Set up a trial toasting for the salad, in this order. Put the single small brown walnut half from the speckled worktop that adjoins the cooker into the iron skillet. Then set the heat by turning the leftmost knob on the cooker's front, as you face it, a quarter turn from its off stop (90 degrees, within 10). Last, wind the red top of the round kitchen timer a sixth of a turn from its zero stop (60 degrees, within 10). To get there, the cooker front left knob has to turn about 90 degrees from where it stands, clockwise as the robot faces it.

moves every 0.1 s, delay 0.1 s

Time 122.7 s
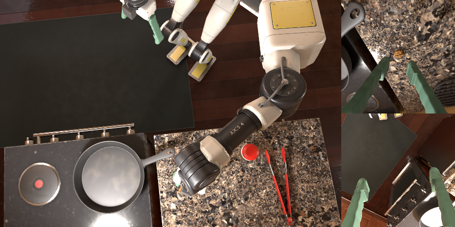C579 R476714362500600500578500438124e434629423 L512756237494599486592500460036e568676297

hold
L499510496501500499500e492501501
L498521493503499499500e480504502
L497530490504499498500e470512502
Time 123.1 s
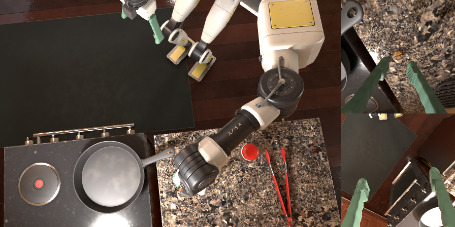C579 R476714362500600500578500438124e434629423 L512759236495599487592500460036e566677297

L496536487504499498500e460520505
L496536488504499498500e456523506
L497531490503499498500e460525509
L498523493502500499500e473522507
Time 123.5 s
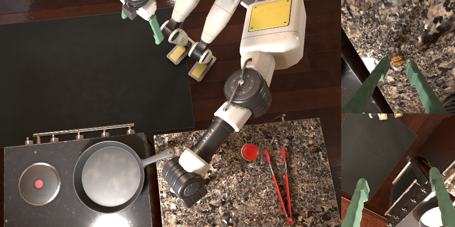C579 R476714361500600500578500438124e434629423 L510774232498600494592500462036e549685300

L499518496e488517503
L500512498
R501500500 L500508499
L500506500
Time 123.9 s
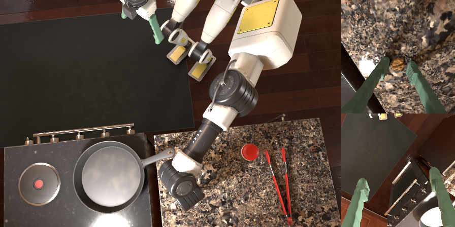C579 R476714362500600500578500438124e434629423 L510781230498600496592500462036e541692302

L500506500
L500505500
L500508500
hold
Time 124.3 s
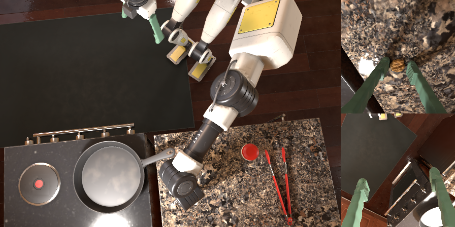C579 R476714362500600500578500438124e434629423 L510782230498600495592500462036e542693301

L500508499501500500492
hold
hold
hold
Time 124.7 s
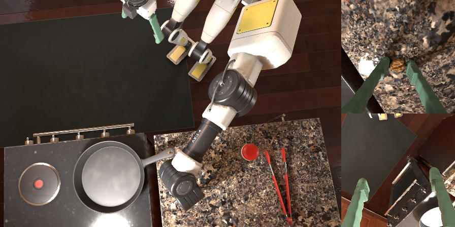C579 R476714362500600500578500438124e434629422 L510782230498600496592500462035e541694302

L499508500500500500500
hold
hold
L499508500500500500497
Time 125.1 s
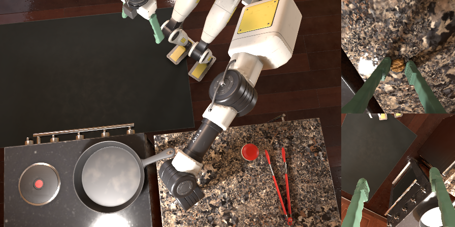C579 R476714362500600500578500438124e434629423 L510782230498600495592500462030e541694302

hold
hold
hold
hold
hold
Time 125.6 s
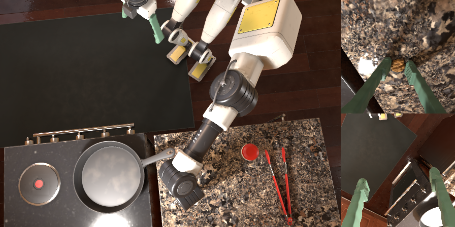C579 R476714362500600500578500438124e434629423 L510782230498600495592500462029e542693301

L499508500501500500494
hold
hold
hold
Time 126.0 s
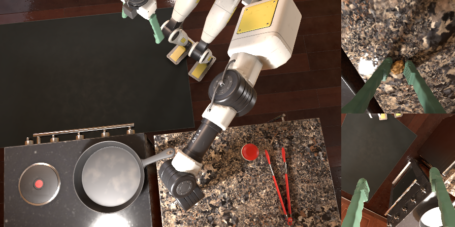C579 R476714362500600500578500438124e434629423 L510782230498600496592500462025e541694302

hold
hold
L499508500500500500496
hold
hold
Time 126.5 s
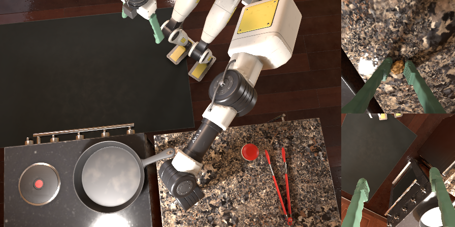C579 R476714362500600500578500438124e434629423 L510782230498600495592500462025e541694302

hold
hold
hold
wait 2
L500501499
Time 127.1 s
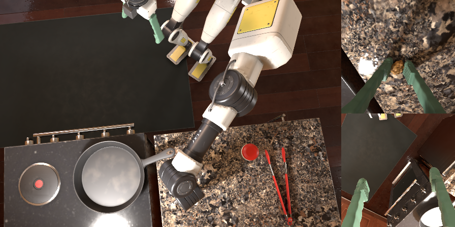C579 R476714362500600500578500438124e434629423 L510782230498600495592500462023e541694302

hold
hold
hold
hold
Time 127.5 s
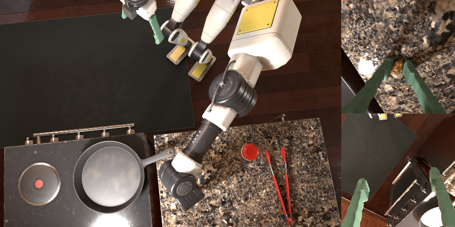C579 R476714362500600500578500438124e434629423 L510782230498600496592500462021e541694302

L500502500499500500496
L500503500
hold
hold
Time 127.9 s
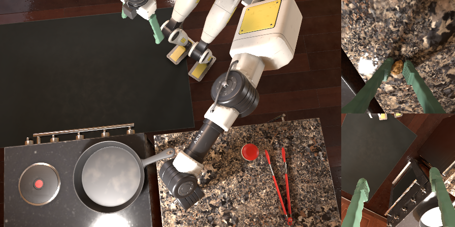C579 R476714362500600500578500438124e434629423 L510782230498600495592500462018e543693301

hold
hold
hold
L500503499500500500496
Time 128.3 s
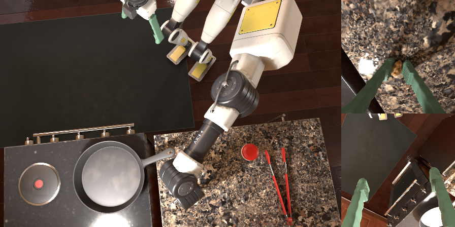C579 R476714362500600500578500438124e434629423 L510782230498600495592500462017e543693301

hold
hold
hold
hold
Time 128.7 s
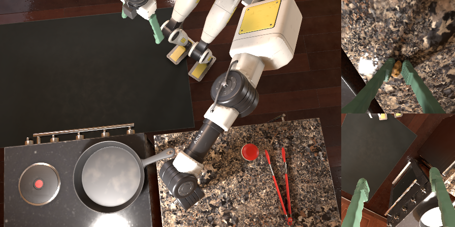C579 R476714362500600500578500438124e434629423 L510782230498600495592500462014e542693301

hold
hold
hold
L500503500500500500496
hold
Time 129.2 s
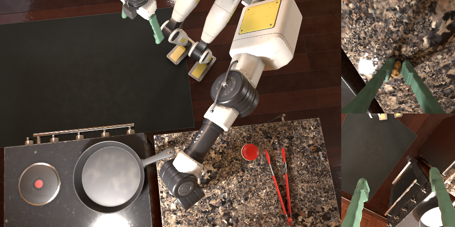C579 R476714362500600500578500438124e434629423 L510782230498600495592500462014e542693301

hold
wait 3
L500502499500500500497
hold
hold
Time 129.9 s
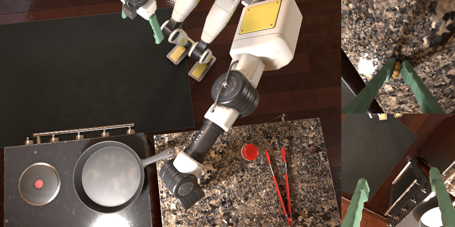C579 R476714362500600500578500438124e434629423 L510783230498600495593500462011e543693301

hold
hold
hold
L500501500
L500499500
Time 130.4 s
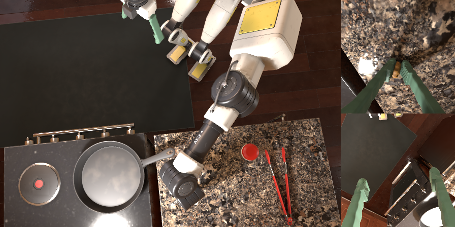C579 R476714362500600500578500438124e434629423 L510783230498600495593500462010e543693301

L500495500
L500491501
L501488503
L501486503
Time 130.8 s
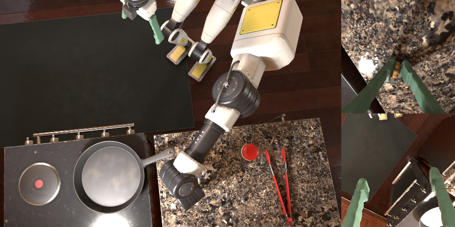C579 R476714362500600500578500438124e434629423 L510781230498600495593500462010e544692301

L501487502
L501490502
L501495501
hold
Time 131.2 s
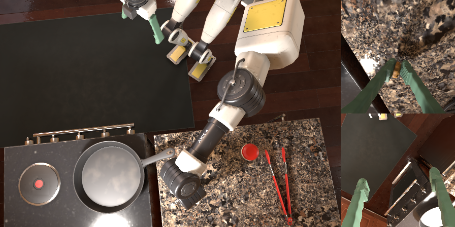C579 R476714362500600500578500438124e434629423 L511775231498600495593500462010e546687300

hold
L496491502500501500500
L492481503500503500500
L487474505499509500500
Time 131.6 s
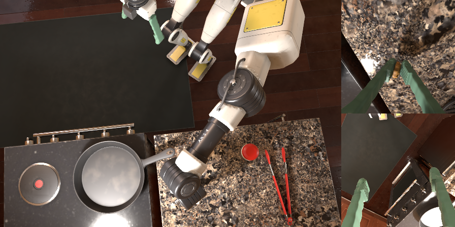C579 R476714361500600500578500438124e434629423 L510774232498600495592500462010e546686301

L484472508498515500500
L479473510498517500500
L475477511498517500500
L471483512498518500500
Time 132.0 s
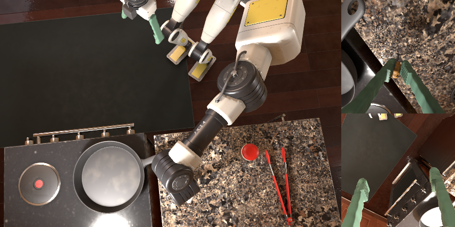C579 R476714362500600500578500438124e434629423 L503762235496600493583499445010e544678303

L469488513498518501500e494485507
L467494514497517501500
L467497514497517501500
L466500514498518500500
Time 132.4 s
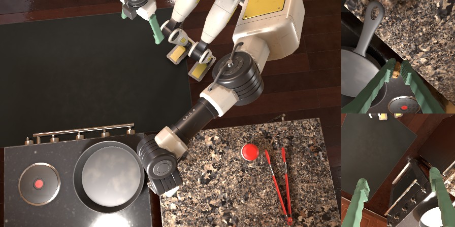C579 R476714362500600500578500438124e434629423 L489756240494599490565497424010e540672306

L466500514498518501500
L466501514497518501500
L467501514497517501500
L467505514498517501500
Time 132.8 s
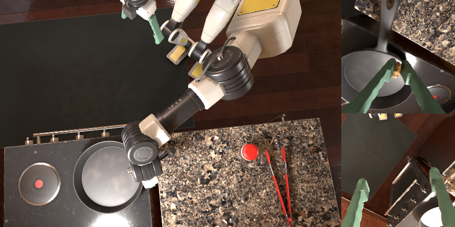C579 R476714362500600500578500438124e434629423 L475756247490599489542494410010e533672310

L468510513498516501500
L471521511498511500500
L475530509
L483536506
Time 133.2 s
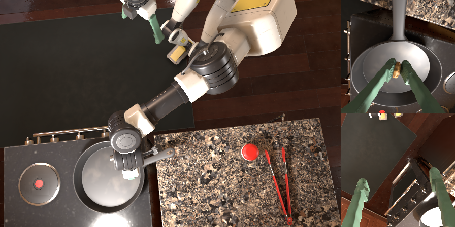C579 R476714362500600500578500438124e434629423 L461761252487598488521491403010e525676314

L491534502500500501500
L497526499
L499517499
L500508500
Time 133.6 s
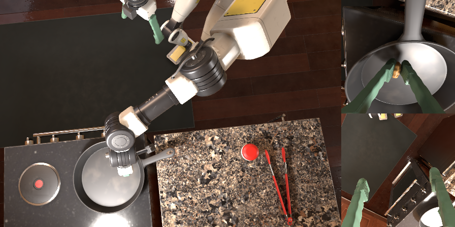C579 R476714362500600500578500438124e434629423 L456775254487598488521491403010e520686315

L500503500
hold
hold
R499507495496506499500 L500500500500500500510
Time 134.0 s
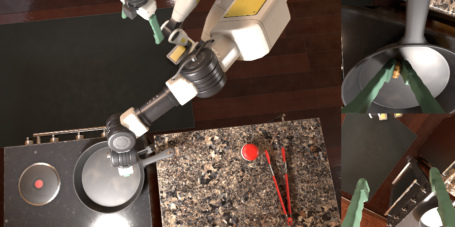C579 R476714362500600500578500438124e434629423 L456777254487598488521491403010e520687315

R497514490493512498500 L500500500500500500528
R494517488491514497500 L499500500
R494517487490514497500 L499498500
R495518487490515497500 L500490500
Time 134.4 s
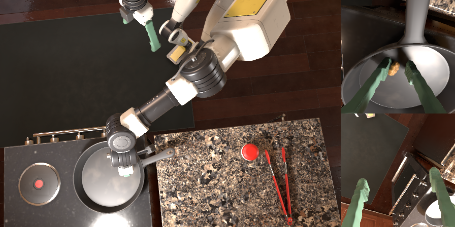C579 R474720357502599489566491426124e427634422 L456777254487598488521491403036e520687315

R496517487490515496500 L502480501
R496517487490515496500 L504467501
R495517487490515497500 L507459502
R495517487490515497500 L519460504
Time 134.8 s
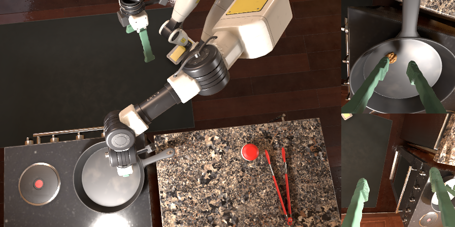C579 R472728351503597474547476415124e418640421 L457766254487598488521491403038e521682315

R495517487491515497500 L533466505
R496517488491514497500 L542479505501498500500
R497516489491513497460 L546491505500497501540e562487476
R495515488491513498460 L548498504500495503540e568494477
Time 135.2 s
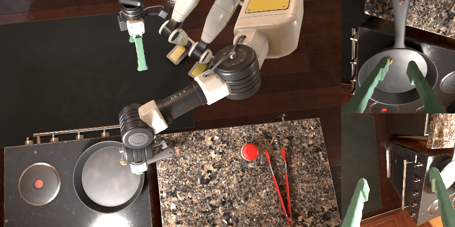C579 R470736346500592461525462411124e414646419 L471754256486598487523490403038e539668308

R494516488491514498460 L550499504500492504540
R495517488491515497460 L552500506499490505540
R495517488490515497460 L552500506499490505538
R495517488490515497460 L553500505499490505500
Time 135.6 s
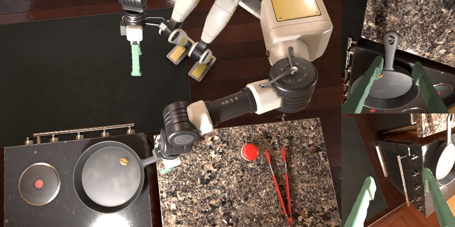C579 R468743341494586449504449414089e414651415 L493754259481597482535490407068e570666300

R494517488491515497473 L553501505500490505500
R494517487491514497500 L553501505500490505500e564509507
R495517487491513496500 L553500505499490505500
R495517488491511492500e497516493 L552500505499490505500
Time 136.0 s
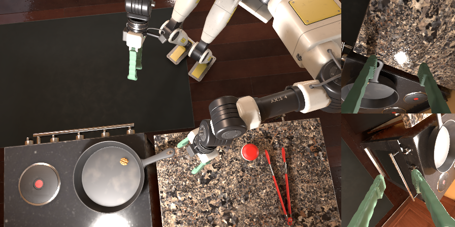C579 R466751335486579440483438423055e417657409 L517754261476594477550492414086e600670301

R495518488492508487500 L553501505499490505500
R495518488492506485500 L553501505499490505500
R495517488492506485500 L551500505499490505500
R496517488492505485500 L552500505499490505500
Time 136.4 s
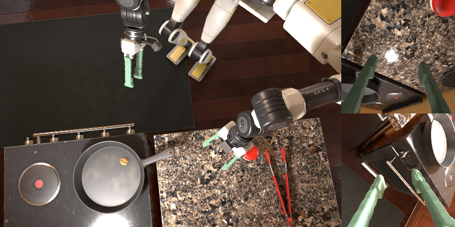C579 R464758330492573432461435434055e411667408 L540754263472592471563495423086e626680309

R497517488492505484500 L553501505499490505500
R496517488491505484500 L549501505499491504500
R496517488491505484500 L543500504499492503500
R495517488492505484500e477540518 L534500503499493502500e523520523
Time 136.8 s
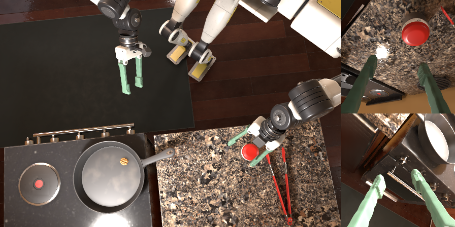C579 R462766324502565424441440446055e398684413 L562754265470588465574499433086e647695322

R495517488492505484500e487520512 L525500501499495502500e516509519
R496517487491505485500e483542519 L517500501500497501500e510503513
R496516487491505485500
R494517488491506484500 L502498500
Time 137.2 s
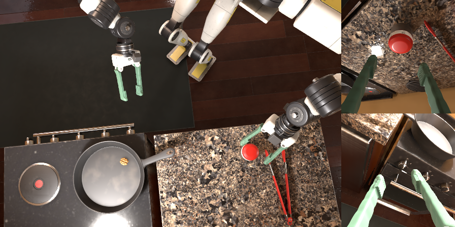C579 R460774319509555417424450459055e390699419 L572754266469587462578500438086e654701331

R495517488491505484500
R496516488491505484500
R496515487491505484500
R496516488491505484500
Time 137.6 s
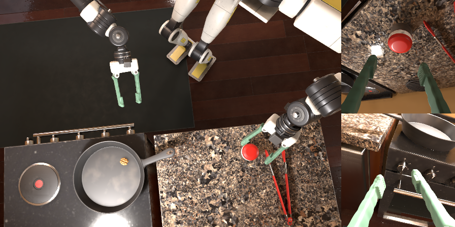C579 R458781313513542410410466471055e387719426 L572754266470587462578500438086e655701331

R495516488491505485500
R496516488491505485500
R496516487491506484500
R496515489491505485500
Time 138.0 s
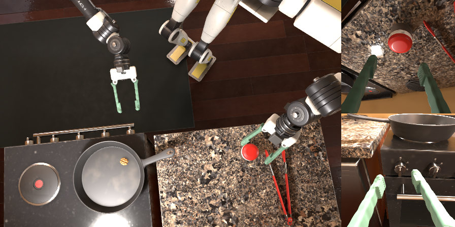C579 R455789308513528405403485482055e391735430 L572754266470587462578500438086e655701331

R497513491492504488500
R497508494495503492500
R499503497
R500500499
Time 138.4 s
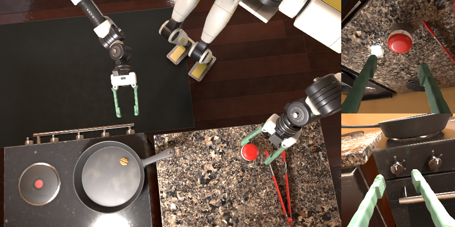C579 R454793304512517402401500488055e397747431 L572754266470587462578500438086e655701331

R501501500500501500500
hold
hold
R501500496
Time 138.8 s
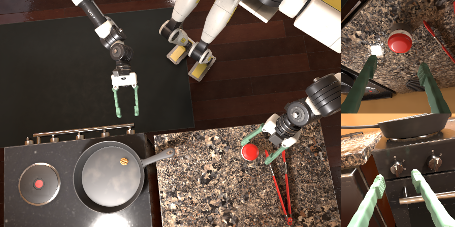C579 R454793304511517402401500489055e398748431 L572754266470587462578500438086e655701331

R502502489e506498490
R504503480
R506504474 L500500499
R506505472
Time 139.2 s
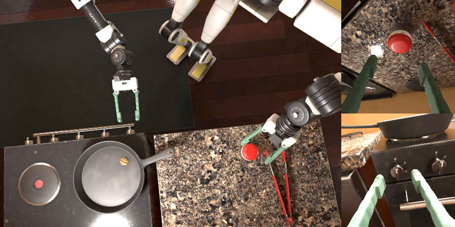C579 R455794298511517402401500489055e401748427 L572754266470587462578500438086e655701331

R505505473
R503504478
R502503484
R500501490
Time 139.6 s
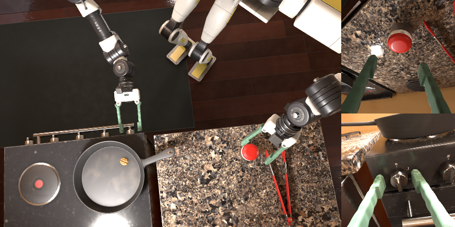C579 R457796287511517402401500489055e409749420 L572754266470587462578500438086e655701331

hold
R500500499
R500500499500500500475
hold
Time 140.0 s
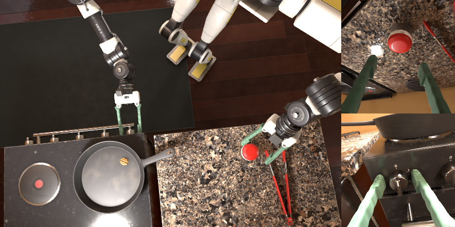C579 R457796286511517402401500489055e411749418 L572754266470587462578500438086e655701331

hold
hold
hold
hold
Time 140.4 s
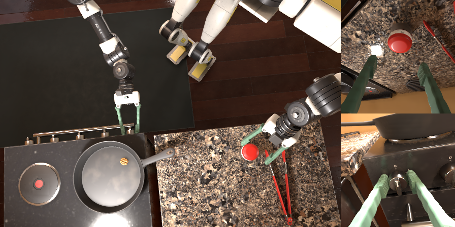C579 R457796285511517402401500489036e411749418 L572754266470587462578500438086e655701331

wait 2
R501500500501501492490
R501500500502503483500
R501500500503505475500
R501500499504507467500
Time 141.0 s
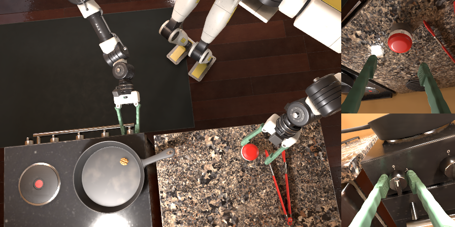C579 R457797286512517402402517491037e411751420 L572754266470587462578500438086e655701331

R501500499505508460500
R501499498505508456500e508519511
R500499498505509456500
R500499497506509456500
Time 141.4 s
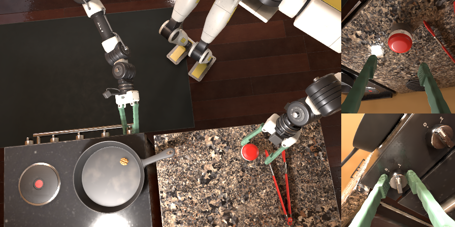C579 R458797286512516402423564501037e413759425 L572754266470587462578500438086e655701331

R499499497507509458500
R498499497507508461500
R498500497506507469500
R497500497504505478500
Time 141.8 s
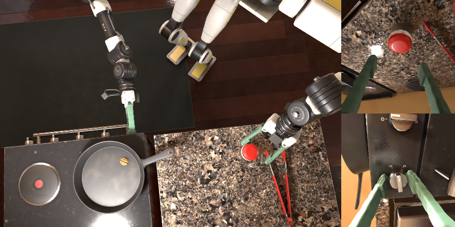C579 R458796286512516402482597514036e419768430 L572753266470587462578500438086e655701331

R497501497503503488500
R497501497
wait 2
R500501499500500500500
hold
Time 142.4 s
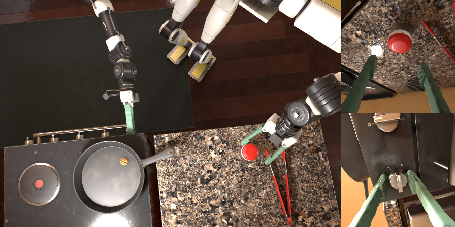C579 R458796286512516402498599516036e421771432 L572754266470587462578500438086e655701331

hold
hold
R500500500500500500500
hold
hold
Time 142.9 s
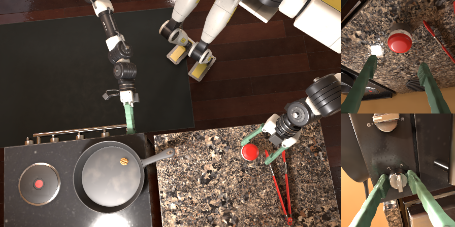C579 R458796286512516402499599516036e421771432 L572754266470587462578500438086e655701331

hold
R500500500500500500518
hold
hold
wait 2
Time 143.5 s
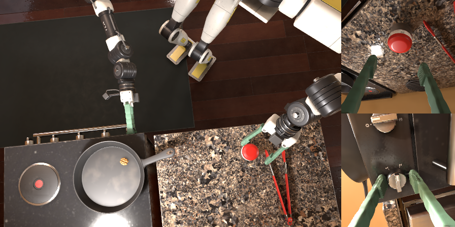C579 R458797286512516402499599516046e421771433 L572754266470587462578500438086e655701331

hold
R500498499500500501500
R498497504501500502500
R497497511
